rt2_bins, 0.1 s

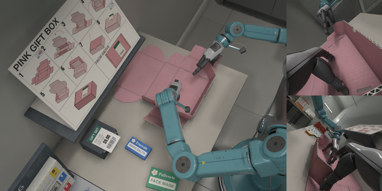R 470 -108 67, 20 50 -84, 31 79 53, 71, tips 15 -12 123, 15 103 125, 6 44 74. L 523 46 14, 2 -3 -100, -24 97 -3, 96, tips 15 13 123, 21 -105 124, 5 -104 124. Base. Camera 218 701 1377, 28 -39 -88, -87 -49 -7

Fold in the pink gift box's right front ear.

0 130 140 130 127 129 140 68 128 128 128 128 128 128 128 128 128 128 128 128 128 128 128 0 128 128 128 128 128 128 127 128 128 128 128 128
